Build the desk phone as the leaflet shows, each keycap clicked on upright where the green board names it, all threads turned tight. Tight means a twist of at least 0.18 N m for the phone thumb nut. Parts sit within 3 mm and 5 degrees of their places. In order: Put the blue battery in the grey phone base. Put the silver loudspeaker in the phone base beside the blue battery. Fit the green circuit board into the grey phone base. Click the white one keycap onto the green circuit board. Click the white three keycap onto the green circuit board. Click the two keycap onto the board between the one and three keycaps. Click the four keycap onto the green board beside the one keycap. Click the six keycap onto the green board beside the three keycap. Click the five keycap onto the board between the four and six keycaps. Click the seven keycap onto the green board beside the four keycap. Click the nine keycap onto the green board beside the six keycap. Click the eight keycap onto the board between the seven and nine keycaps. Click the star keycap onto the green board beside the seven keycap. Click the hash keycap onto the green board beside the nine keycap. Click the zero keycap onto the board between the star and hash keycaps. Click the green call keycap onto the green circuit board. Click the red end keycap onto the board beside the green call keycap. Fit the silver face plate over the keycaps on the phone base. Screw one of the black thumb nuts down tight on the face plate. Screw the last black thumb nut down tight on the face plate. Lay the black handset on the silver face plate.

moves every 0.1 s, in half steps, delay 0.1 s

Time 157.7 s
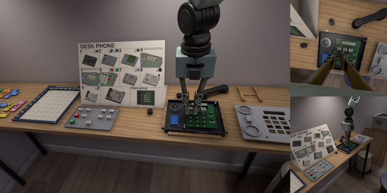C537 R535618371500600499598500481017e558430319

R500512500
R500514500
R500516500
hold
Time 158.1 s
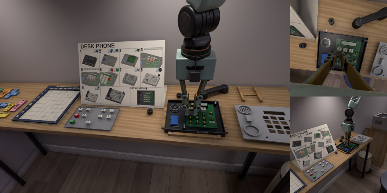C537 R535620371500600500598500481017e557431320

hold
R500508500
R500504500500500500510
R500502500500500500506
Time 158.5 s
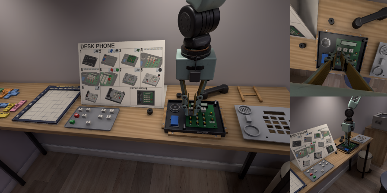C537 R535620371500600500598500481017e557431320

hold
hold
R500496500
R500484500
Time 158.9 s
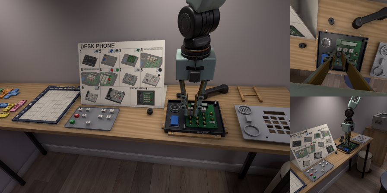C537 R535620371500600500598500481023e557432320

R495468501500500500503
R468452503
R437450505500498500500
R409466505
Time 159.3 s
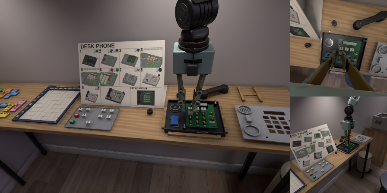C537 R531612372500600500598500481026e557428316

R394490508500496500500
R386502510
R386502510
R387500508499498502500
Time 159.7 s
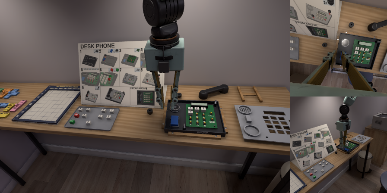C537 R509609373501600500599499483026e546430312

R387502508501496503500
R384502509
R387502508501496503500
R386502510
